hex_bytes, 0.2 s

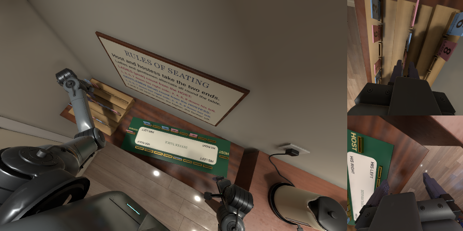R 221 737 -92, 0 100 0, 23 0 -97, 94. L -527 758 424, 0 100 0, 46 0 89, 20. Base. Camera 1672, 0 93 37, 100 0 0

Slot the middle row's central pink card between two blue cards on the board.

8008008008008008000007FB7F8903800800800C99800800800
